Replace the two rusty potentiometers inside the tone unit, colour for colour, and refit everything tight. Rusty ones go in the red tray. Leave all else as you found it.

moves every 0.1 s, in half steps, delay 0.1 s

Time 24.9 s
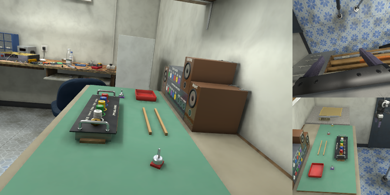C516 R383533307501600501482500598110e309494257

hold
B504501501
B513502503
B525504505
B538505508
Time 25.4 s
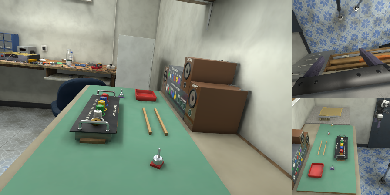C516 R386533309501600501482500598110e311494258

B548507510
B556509512
B561510513
B564510514
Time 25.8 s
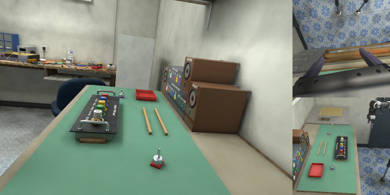C516 R407533320501600501479500598110e331494266

B564510514
B561509513
B555508511
B546507510
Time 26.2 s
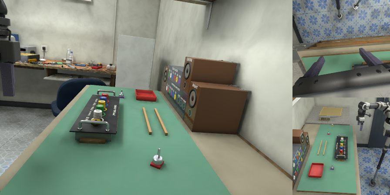C516 R433533335500600500475500597110e360494278

B536506508
B525504505
B512502502
hold
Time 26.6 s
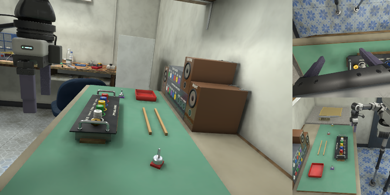C516 R447533343500600500473500596110e377494286

hold
R509500512500516500460 B501500500
R525504526500534500460
R540510543500552500460
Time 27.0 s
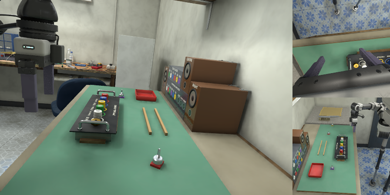C516 R448533345500600501480500598109e379493287

R547514553500566500460
R556520562500572500460e581460526
R561524569500574500461e595482527
R563526570498576499500e605506527
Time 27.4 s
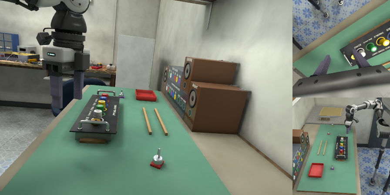C516 R459537357500600500528500596064e392484291

R561528569498572499500e600510530
R554528561501560498500e588522529
R544528548501544498500e569522525
R525532526501524498500e540520513
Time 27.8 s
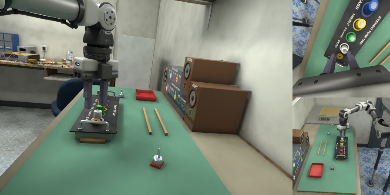C516 R471543371499600500569500572035e414486298

R508532509e514518501
R500526500
R500524500
R500526500
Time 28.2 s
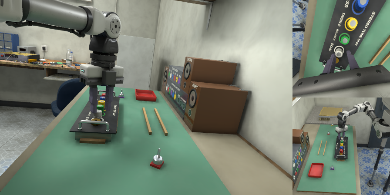C516 R473546373500600500574500567035e419489299

hold
hold
R500516500
R500506500
R500498500
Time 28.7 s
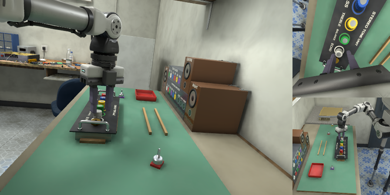C516 R473546373499600499574501567035e420489300

R498490499
R492488497
R486492495
R488496496500500500500
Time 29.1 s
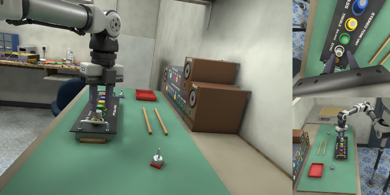C516 R472545373500600500574500568035e418488299

hold
hold
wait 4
R502502501
R502506501
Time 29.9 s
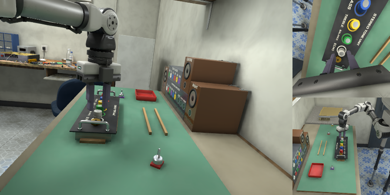C516 R471544372500600500574500568035e417488298

R502518501
R500528500
R500528500
R500520500
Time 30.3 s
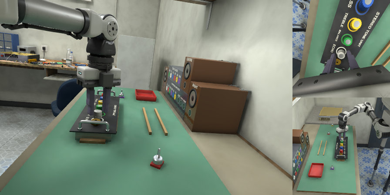C516 R471549372500600500574500568035e418489298

hold
hold
R500500500
hold
R500500500500500500465
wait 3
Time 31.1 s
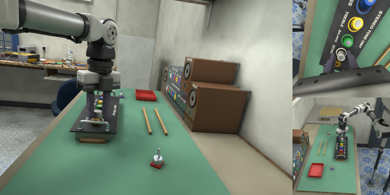C516 R471550372500600500574500568035e418491298

hold
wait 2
R500498500
R500494500
R500490500
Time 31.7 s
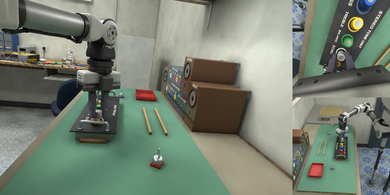C516 R471550372500600500574500568023e418491298

R500486500
R500490500
hold
hold
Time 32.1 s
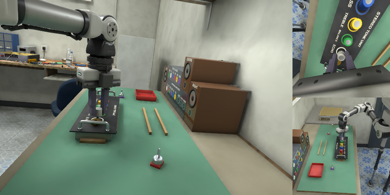C516 R471548372500600500574500568023e418490298

hold
R500488500
R504480501
R522484501
R544494505
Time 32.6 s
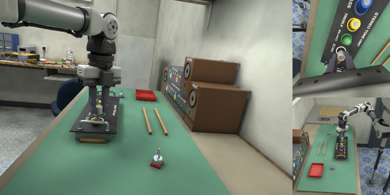C516 R472546372500600500574500568023e418489299

R562508507
R574518508
R577528508
R570536507
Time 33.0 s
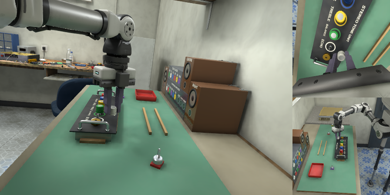C516 R483547374499600500574500568023e426490303

R551542506
R533542503
R517536500
R504528501
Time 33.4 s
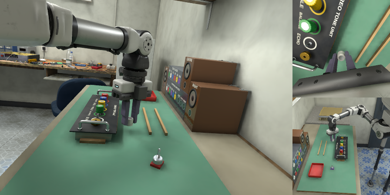C516 R495556375500600500574500568023e434495307

R500518500
R500510500
hold
hold
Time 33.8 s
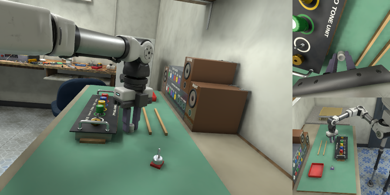C516 R496560375500600500574500568023e434497307

hold
R499500502500500500511
hold
hold
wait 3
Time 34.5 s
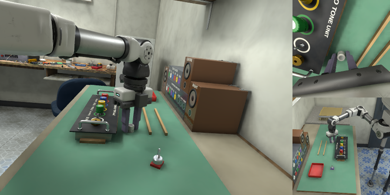C516 R496560375500600500574500568034e434497307

R500496500
R500490500
R500480500
R500470500
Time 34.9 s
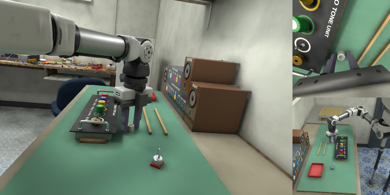C516 R496559375500600500574500568034e434497307

R492462501
R475458506
R456462515
R442468521
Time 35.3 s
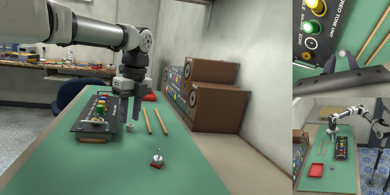C516 R493552376500600500574500568034e433493307

R431474525
R426480525
R430488523
R439496521
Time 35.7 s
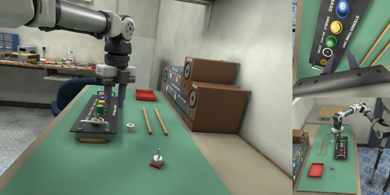C516 R479546381500600500574500568034e428488305

R456506515
R480522507
R496528502
R500524500
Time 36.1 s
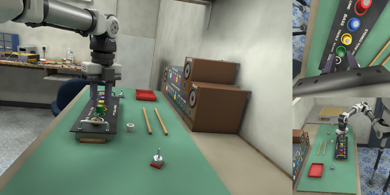C516 R470547384500600500574500568034e426488304

R500514500
R500506500
hold
hold
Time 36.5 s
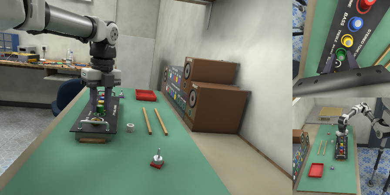C516 R470550384500600500574500568034e426489304

R500500500500500500465
hold
hold
hold
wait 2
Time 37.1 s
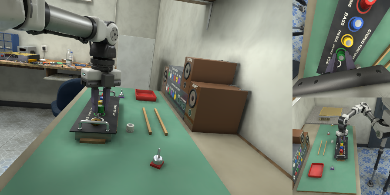C516 R470550384500600500574500568023e426489304

hold
R502496501
R502494501
R502488501
R500486500e495484504
R500492500e496488502
R500498500
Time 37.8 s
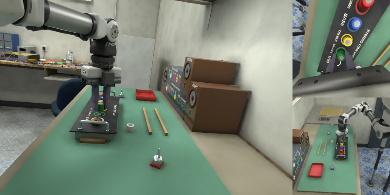C516 R470549384500600500574500568023e426488304

hold
hold
R500488500
R503478500
R522482501
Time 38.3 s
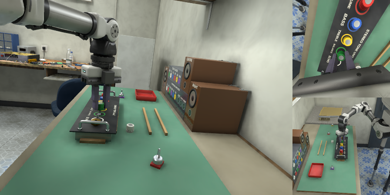C516 R470548384500600500574500568023e426487304

R544496505
R562510507
R574518508
R577528508
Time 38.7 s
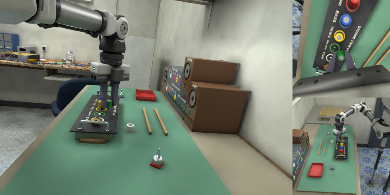C516 R478546385499600500574500568023e430487307

R570536507
R554540505
R533542503
R514536501
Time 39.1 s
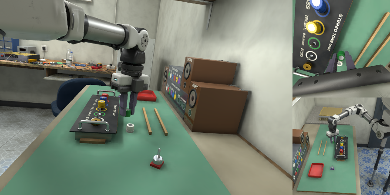C516 R492553386499600500574501568023e438492313

R504528501
R499518502
R500510500
R500504500
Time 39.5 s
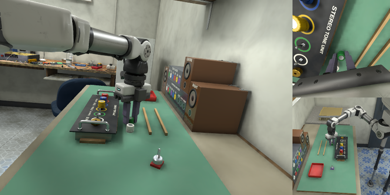C516 R494560387500600500574500568023e440495313

hold
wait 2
R500500500500500500511
hold
hold
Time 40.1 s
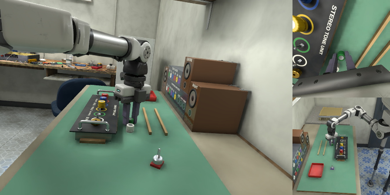C516 R494560387500600500574500568023e440495313

hold
R500496500
R500490500
R500480500
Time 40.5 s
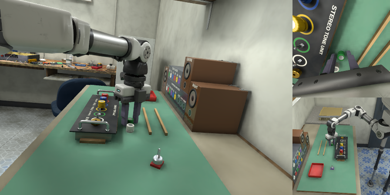C516 R494560387500600500574500568034e440495313

R500468500
R490462503
R476458509
R456462515
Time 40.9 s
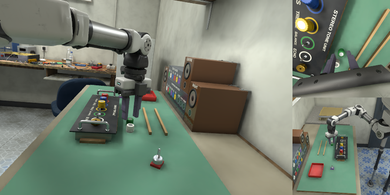C516 R494554387500600500574500568034e439492313

R440468520
R430474523
R428480526
R432488524
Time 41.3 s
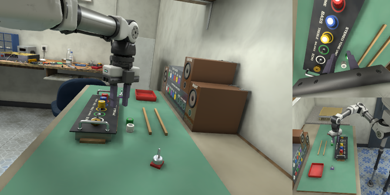C516 R482547391500600500574500568034e435487312

R439494521e499514494
R456506515e508530493
R480522507e510528497
R496528502
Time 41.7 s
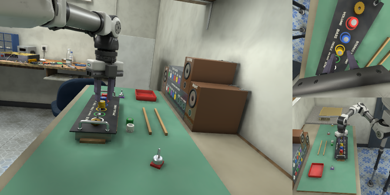C516 R469545395500600500574500568034e435489311

R500524500
R500516500
hold
hold
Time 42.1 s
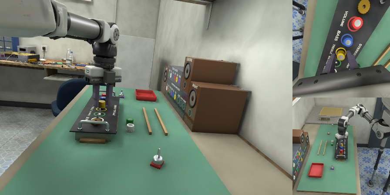C516 R469550395500600500574500568034e435492310

hold
R500500500500500500465
hold
hold
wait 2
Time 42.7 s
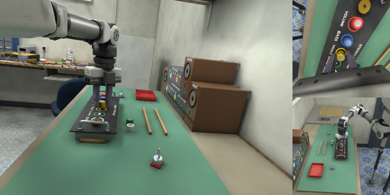C516 R468551395500600500574500568025e435492310

hold
R502498501
R502494501
R502490501
R502486501
R500488500
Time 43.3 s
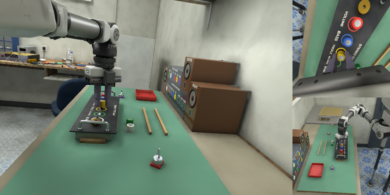C516 R469549395500600500574500568023e435492310

hold
hold
R500488500
R504478501
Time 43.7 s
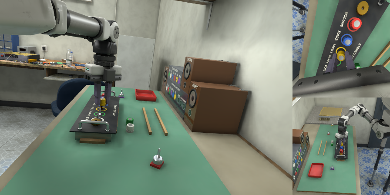C516 R468548395500600500574500568023e435491310

R522482501
R542496504
R562508507
R574518508
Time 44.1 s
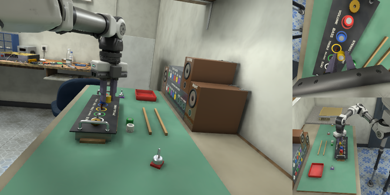C516 R475546396500600500574500568023e437490312

R577528508
R571536509
R554540505
R533542503
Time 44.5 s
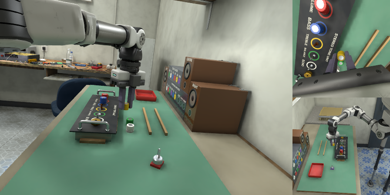C516 R490552398499600500574501568023e444494318

R514536501
R504528501
R500518500
R500512500
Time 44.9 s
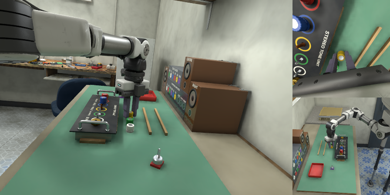C516 R493559398500600500574500568023e446498320

hold
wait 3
R500500500500500500511
hold
hold
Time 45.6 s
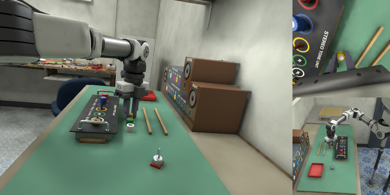C516 R493560398500600500574500568023e446499319

hold
hold
hold
R500498500
R500492500
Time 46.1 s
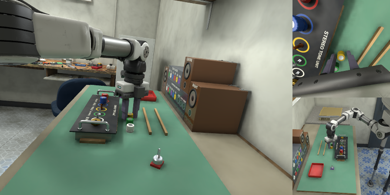C516 R493560398500600500574500568034e446499319

R500484500
R500474500
R497466500
R484460505
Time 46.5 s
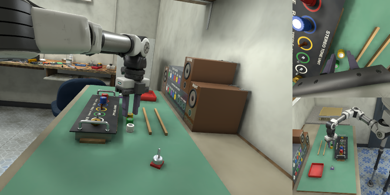C516 R493556398500600500574500568034e446497320

R466460512
R447464517
R436472522
R428478526
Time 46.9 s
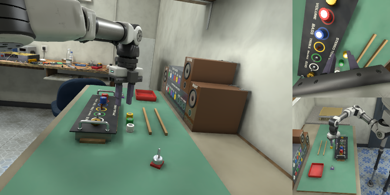C516 R484548401500600500574500568034e444492319

R428484526
R433490522
R446498519500500500500
R469514511
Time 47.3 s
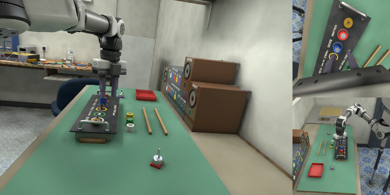C516 R470545406500600500574500568034e442489319

R489528504
R500528500
R500520500
R500510500
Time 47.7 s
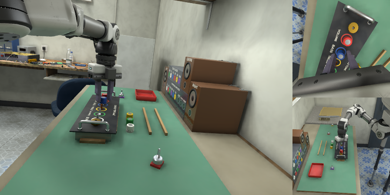C516 R467550407500600500574500568034e443490319

hold
hold
hold
R500500500500500500465
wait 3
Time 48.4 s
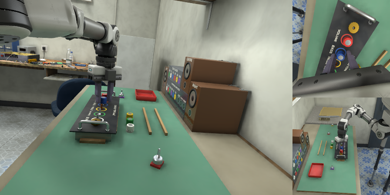C516 R467551407500600500574500568033e443490319

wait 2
R502498501
R502494501
R502490501
R502486501
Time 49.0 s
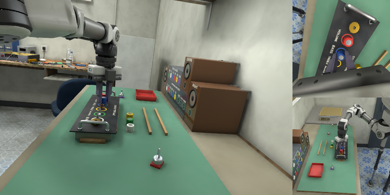C516 R467551407500600500574500568023e443490319

R502486501
hold
hold
R500488500
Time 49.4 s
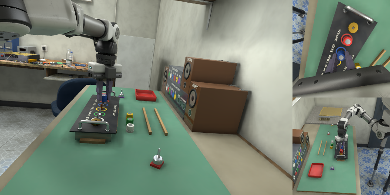C516 R467549407500600500574500568023e443489319

R504478501
R522482504
R544496505
R562510507
